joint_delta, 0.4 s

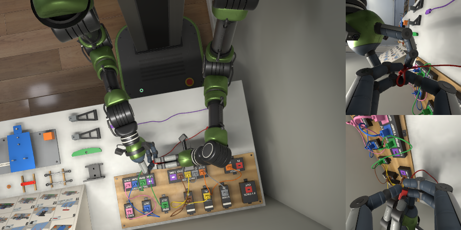R joints -12 -12 135 -2 -47 -154, 523 -97 114, 54 36 -76, -84 17 -52, 4, tips 0 -11 129, 12 8 130, -12 13 132. L joints -14 15 104 36 -105 -63, 524 -89 126, 0 -97 -24, 2 24 -97, 0, tips 0 7 125, 12 -8 133, -12 4 125. Torso joints 546. Base. Camera 461 -22 1401, -7 2 -100, 18 98 0

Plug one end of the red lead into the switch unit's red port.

R499500499498500502496t500503498i500500500m500494498 L499500500500501502511t500509505i500494498m500482505 B500500500
